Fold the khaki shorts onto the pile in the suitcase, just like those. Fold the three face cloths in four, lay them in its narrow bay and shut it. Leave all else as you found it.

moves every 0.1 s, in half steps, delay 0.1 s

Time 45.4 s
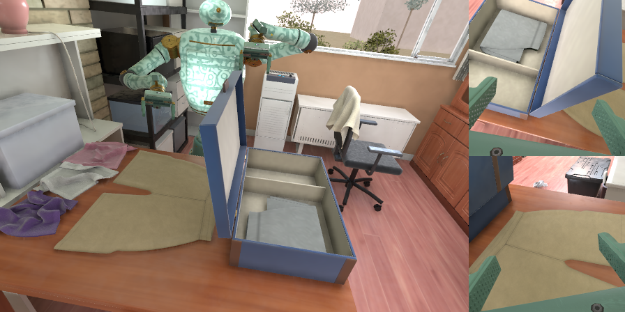C531 R426608487519542411406483472110e365600586 L524558521495567426400500506108e595533586

R410466406510542496500e563508453
R405482419517544492500e571506450
R415508437527542488500e575504452
R432532456535536484500e578500455
R458548479536528483500e572498463
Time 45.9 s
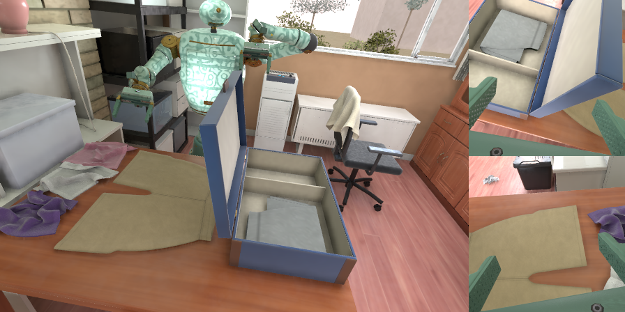C531 R404607467493559420400493504110e383600574 L524558520496567426400500506108e595533586

R480552494532518484500e560496474
R496544504524510488500e543496482
R501526504516506494500e524498491
hold
R499500501
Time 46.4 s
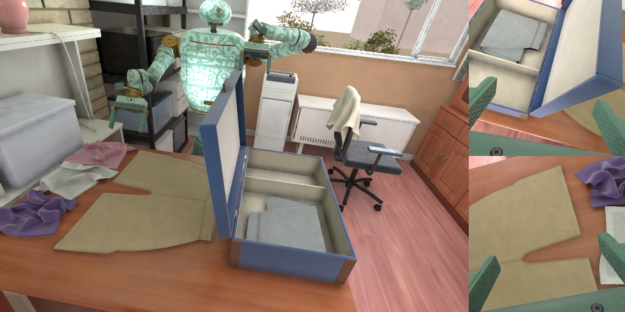C531 R402616467491574434401500513110e393600570 L524558520495567426400500506108e595533586

hold
hold
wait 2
B494498499
B481494497
B469491495
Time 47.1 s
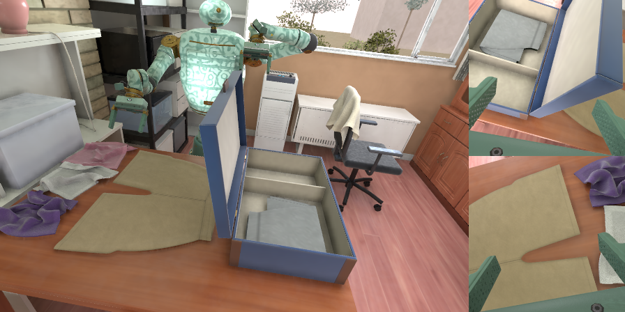C531 R402617467491574434401500513110e393600571 L524558521495567426400500506108e595533587

B465489495
B473491496
B487495498
B498492500
B502481501
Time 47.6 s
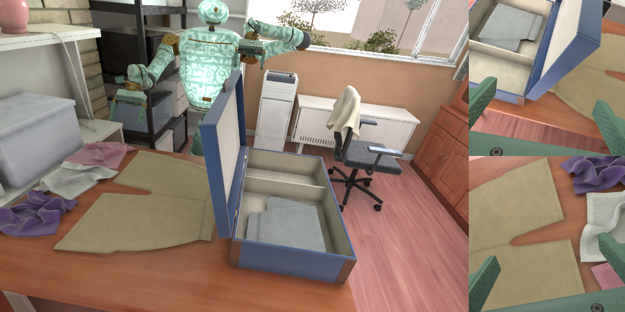C531 R396616483490574434401500514110e388600586 L519558535494566425400500508108e590533599

B501467500
B500456499
B499449500
B500448500
B500450500
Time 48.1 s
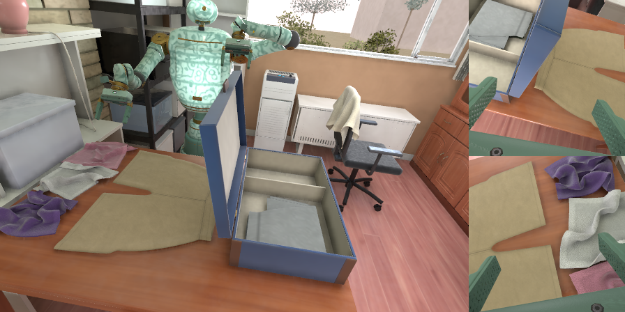C531 R375616484490574434401500514110e365600588 L498558536494567426400500508108e567533601

B500457500
B500467500
B500479500
hold
hold
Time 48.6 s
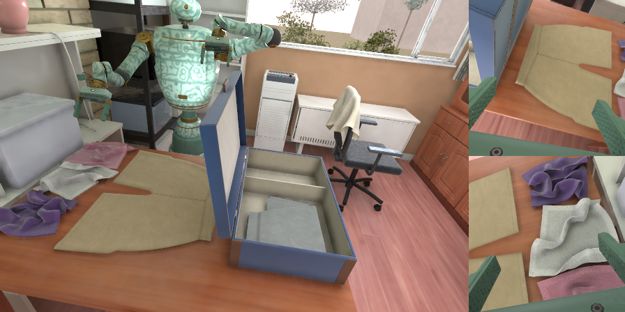C531 R357616486491574434401500514110e350600589 L480558537495567426400501508108e552533602

hold
hold
hold
hold
hold
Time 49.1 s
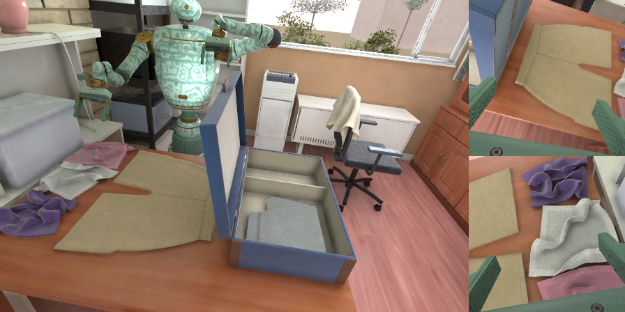C531 R358616486490574434401500514110e350600589 L481558537494567426400500508108e552533602

hold
L497500503500502500500
L490506504503508500500
L479516506506516497500
L464526509510528496500
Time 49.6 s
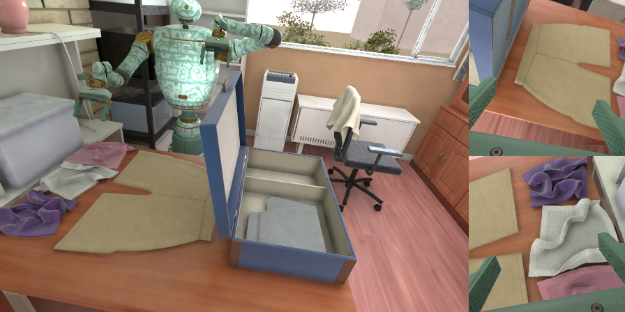C531 R358616486490574434401500514110e350600589 L480559538493567426401500510108e552534602

L449534515514540498500
L436536522514550501500
L424538530515558505500
L412538541514566512500e496524484
L403530549511570520500
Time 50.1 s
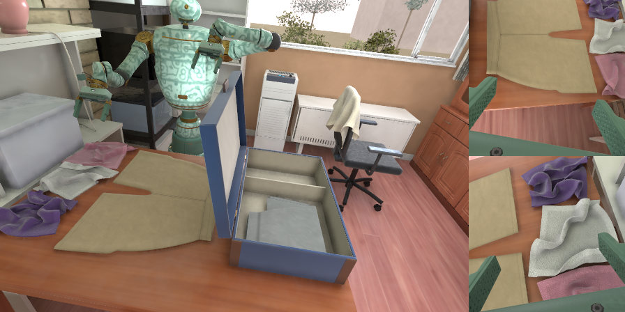C531 R358616486490574434401500514110e350600589 L463568543464576445414497551108e551539597

L399516553507570531500
L395498554503570541500e492542477
L401478546497562552500e494542481
L411458534492548562500e495548483
L427442513487532572500e494558484
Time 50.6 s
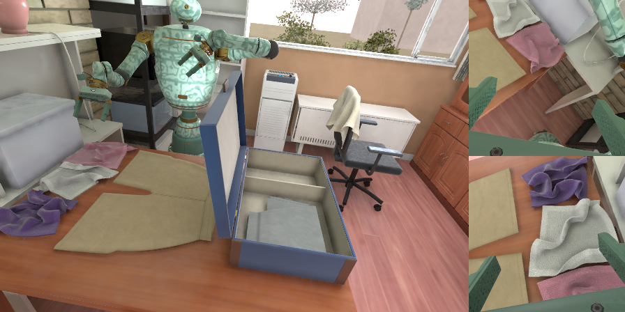C531 R358616486490574434401500514110e350600589 L437569555419555481463476590108e549550591

L447432487483514573500e498560489
L469432455482494572500e497560491
L493442425482474566500e493562493
L518466402485456555500
L542494384491442541500e497564503
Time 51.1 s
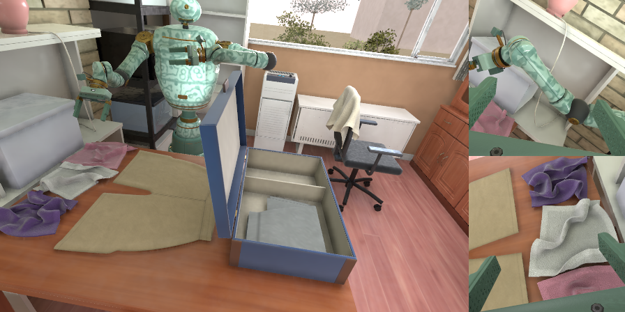C531 R358616486490574434401500514110e350600589 L429554544403497474476475594108e548565589

L560526379496434525500e497560506
L572560381501430507500e497558508
L580586393507432493500e497554511
L585606410516436482500e498548513
L585616429519442474500e498544513
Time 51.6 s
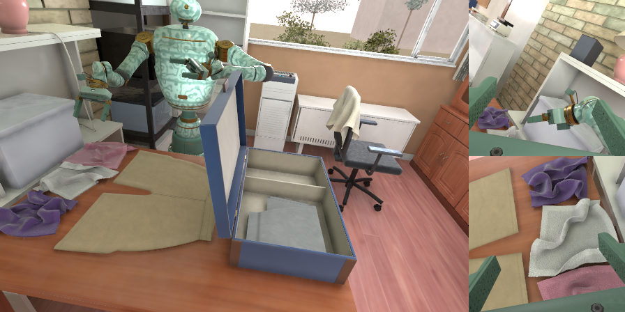C531 R358616486490574434401500514110e350600589 L447567515434488426431472566108e547579591

L578618452522452468500e498540513
L568610470522462468500e498532513
L559600484522470471500e498528513
L547582495519478474500e498522510
L535562500516486479500e498516507
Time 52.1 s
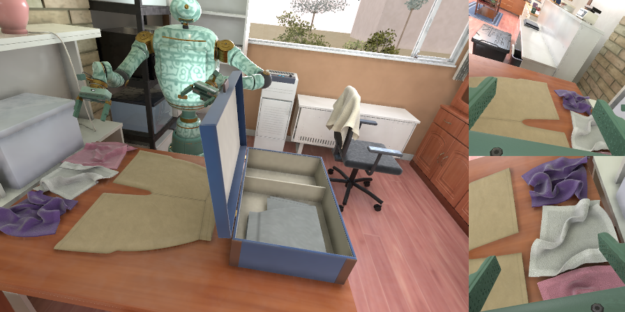C531 R358616486490574434401500514110e350599589 L465595505465518408407483532108e547587595

L521538502510492488500e501510504
L510516502506496495500
L503504503
hold
hold
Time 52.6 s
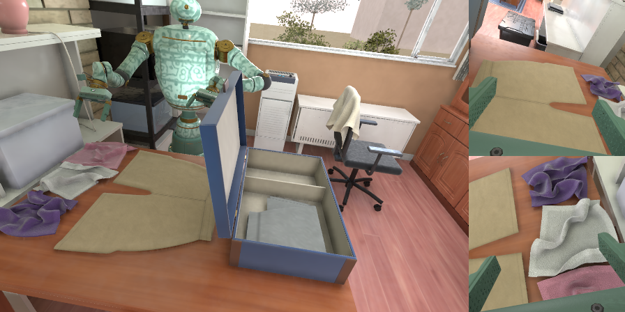C531 R358616486490574434401500514110e350600589 L469603506472527408404489526108e547588595

hold
L500498500
hold
L499496501
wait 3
L500498497
L499492487497496500500
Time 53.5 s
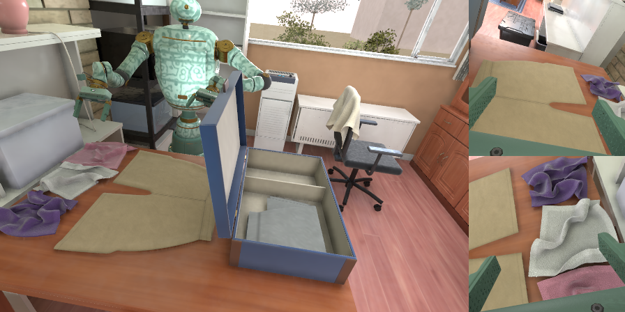C531 R358616486490574434401500514110e350600589 L469602505472527408404489526108e547588595

L497482470494492500500e477514484
L495470453493486498500e463520475
L492464439493480498500e445526464
L491458429493476501500e428530458
L493462425496470501500e414532457
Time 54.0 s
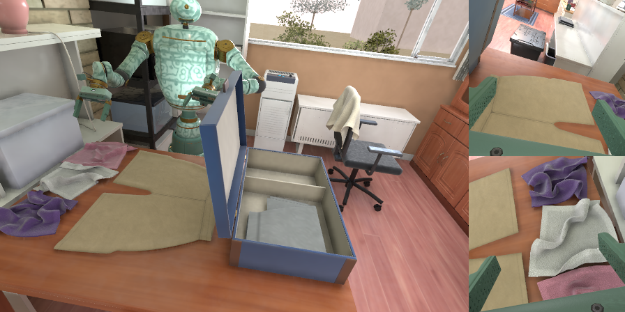C531 R358616486490574434401500514110e350600589 L468595492485522404401490513108e535593587

L494468426503468503500e400532457
L491482435511466503500e387530460
L485504446520466504500e378526466
L476526462528468504500e372520474
L467548482535474503500e375514486
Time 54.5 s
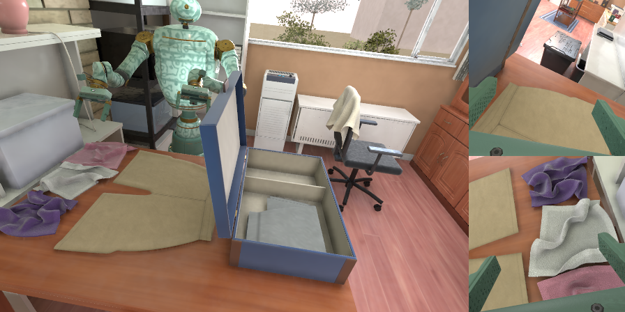C531 R358616486490574434401500514110e350600589 L464594476512536407402488483108e506600577

L456562500540482501500e380508494
L444572516542488502500e388502500
L440574529544494500500e399498506
L439564535540498499500e415494508
L448552535531502498500e436494510
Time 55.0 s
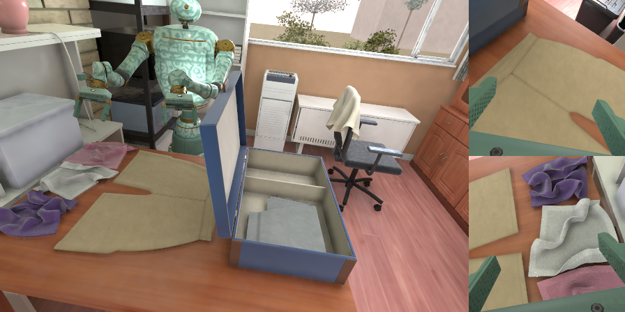C531 R358616486490574434401500514110e350600589 L450611480519567428404496471108e479600576

L459538530523502498500e454496510
L478520518513502499500
L493506507
hold
hold
hold
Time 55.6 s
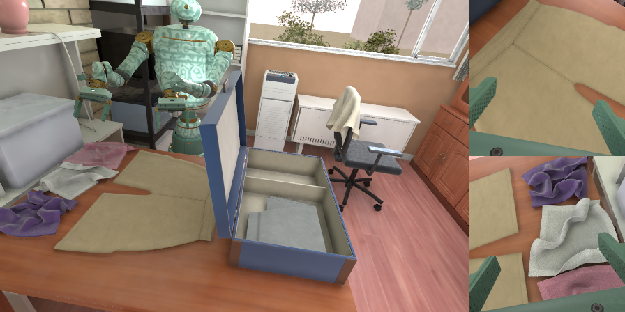C531 R358616486490574434401500514110e350600589 L444617484518574436404500473108e473599577

hold
R500510500e492506500 L500508500e499510499
R500524500e485518498 L500524500e499526499
R500540500e480534496 L500540500e500544497
R500550500501500499500e480542496 L500550500e502554496
R500554500e480546496 L500554500e502556496
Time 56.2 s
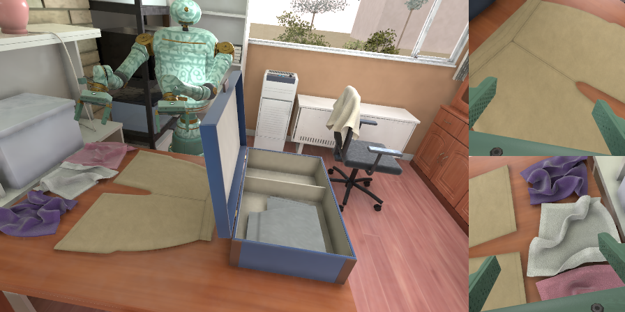C531 R358623486490574434401500514110e347606588 L444623484518575436404500473108e473608577

R501548501e483544497 L499548501500500500500e500554494
R500540503e485544495 L500540503e499552493
R500538503e486544494 L501538501e499552493
R500538500e486542494 L501538501e499550493
R500540500e486542494 L501538501e499550493
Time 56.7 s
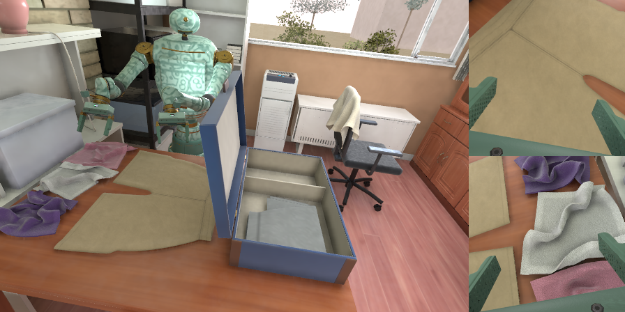C531 R358635486490575434401500514110e343618587 L444636484518575436404500473108e473622576

R501538501e485542492 L500536500e497550494
R501536501e483542494 L500538500e496552493
R499540501e480542494 L500540503e497554494
R501536501e480538494 L500536503e497552494
R503528503e479534492 L500528503e496550493
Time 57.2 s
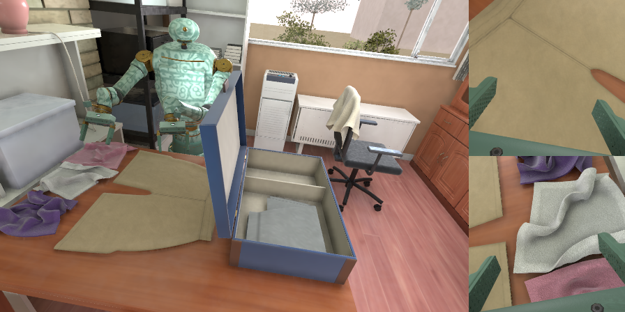C531 R358645485490575434401500515110e339627586 L444645484518575436404500473108e473633575

R500516503e479524489 L501516501e495540491
R500504503e483508494 L501504501
hold
hold
L500500503
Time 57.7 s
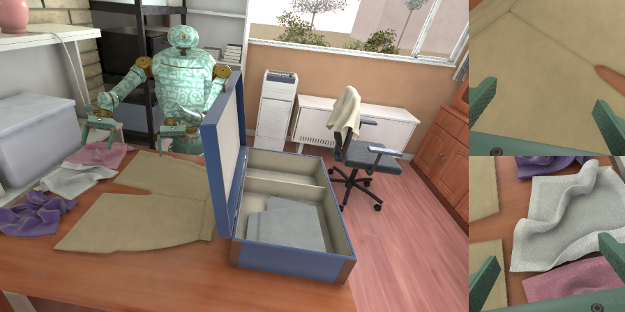C531 R358648486490574434401500515110e335631584 L444649484518575436404500473108e472641573

R500502500
R500500500
B502500501
B505500504
B509500507
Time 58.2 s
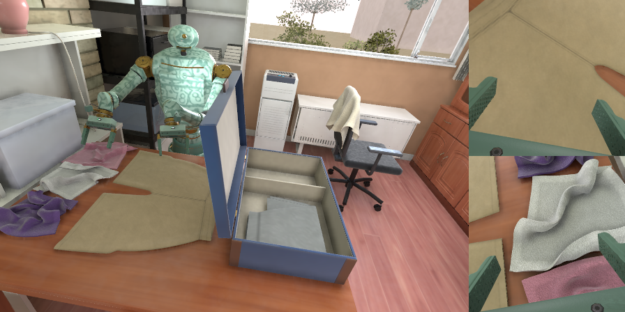C531 R358649486491575434401500514110e335631584 L444649485518575436404500473108e472641573

B512501509
B515501511
B517501512
B519500514
B520501515
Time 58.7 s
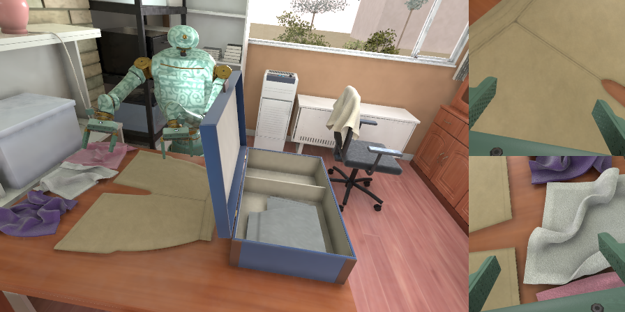C531 R365649475493575434401500510110e338631571 L451649477521575437405500469108e476641566

B520501515
R501498501499500501500 B521501515
B521501515
B519501514
B517500513
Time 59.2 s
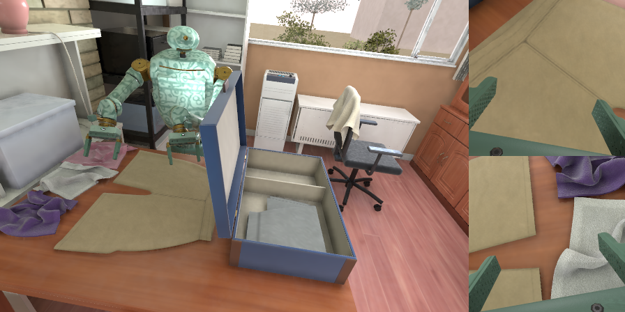C531 R375649460496574433400500505110e343631555 L461649468524575438407500464108e480641558

B515500512
B513501510
B510501507
B507500505
hold
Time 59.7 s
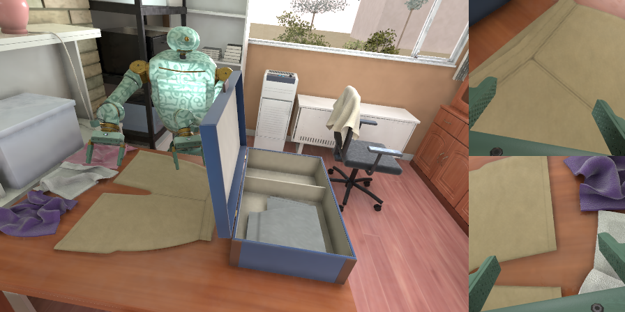C531 R382649452499574433400500501110e346631546 L468649462526575439408500460108e483641553

B502500501
B502500500
B504499501
B506498501
B508498501
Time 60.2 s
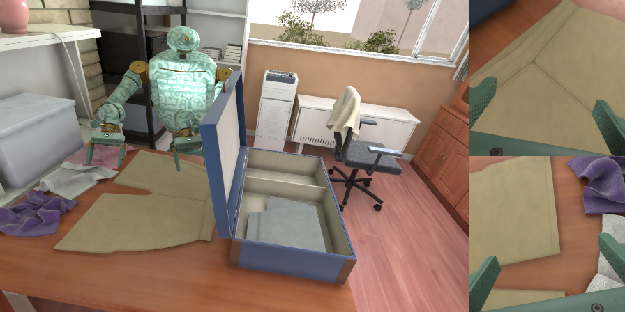C531 R383649450499574433400500501110e346631544 L468649461527575439408500460108e483641552

B510497501
B512497502
B513497502
B515496502
B516496502
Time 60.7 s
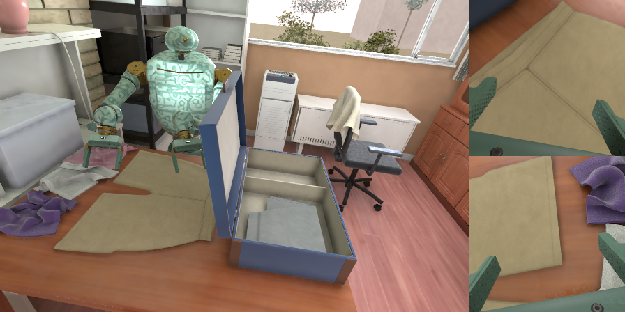C531 R382649444500574433400500500110e345632537 L468649455527575439409500459108e483641546

B518495503
B519495503
B520495503
B521495503
B521494503
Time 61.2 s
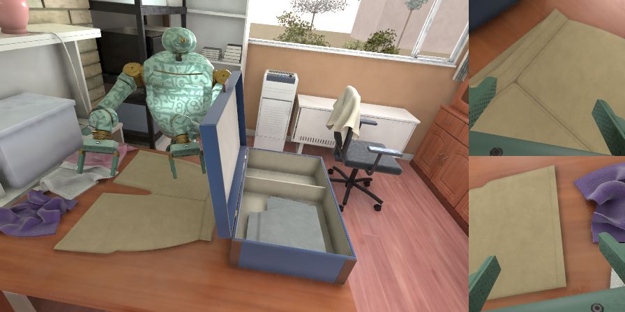C531 R382649433500574433400500499110e344631526 L468649445528575439409500458108e481641536

L500500500 B522494503
B522494503
B522494503
B522494503
B523494504
